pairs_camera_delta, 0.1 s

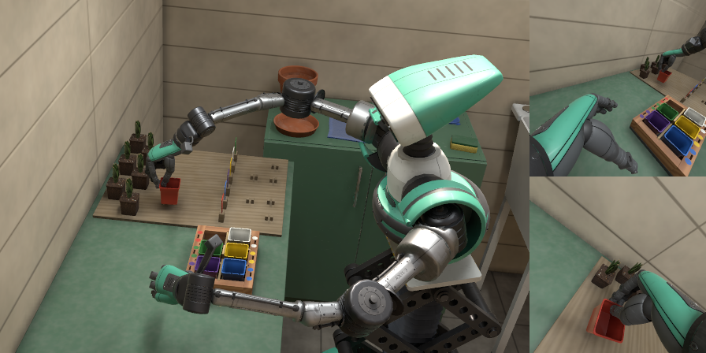R -287 16 1872, -9 85 53, -99 -12 4, 0, tips 14 40 124, 24 52 126, 6 54 125, -10 40 62, -21 40 56. L -168 232 1475, 23 29 93, 91 27 -31, 96, tips 15 12 123, 21 -106 124, 4 -106 125, -13 -107 122, -28 -104 102. Base. Camera 1964, 7 -85 -52

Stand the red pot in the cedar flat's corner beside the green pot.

R: position x=+29 y=+6 z=-41 rotation rx=+0.2 ry=-0.2 rz=-0.7 thumb thumb_x=+2 thumb_y=+12 thumb_z=-4 index index_x=-2 index_y=-7 index_z=-3 middle middle_x=+0 middle_y=-5 middle_z=-2 ring ring_x=+0 ring_y=+0 ring_z=-3 little little_x=+1 little_y=+1 little_z=-2 | L: position x=+0 y=+0 z=+0 | base forward=+0 left=+0 turn_left=+0.0
